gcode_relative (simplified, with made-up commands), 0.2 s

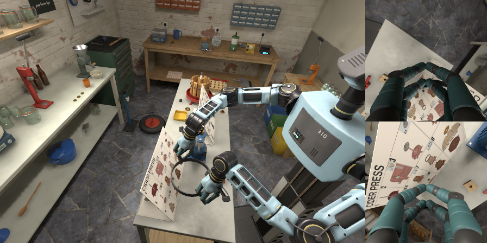R 594 -171 277, 25 5 -97, -94 -23 -25, 0, tips 19 -6 130, 19 7 130, -19 6 130, -19 -7 130. L 538 58 277, 24 8 -97, 94 24 25, 0, tips 19 5 131, 19 -8 130, -19 -7 130, -19 6 130. Base. Camera 737 396 1022, -18 -73 -66, -98 19 6

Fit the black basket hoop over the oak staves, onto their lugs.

T1 G91 G1 X11.0 Y-5.0 Z29.3 A0.0 B0.0 C0.7 S0.2
T2 G91 G1 X8.6 Y-5.3 Z29.1 A-0.1 B-0.1 C0.6 S0.0
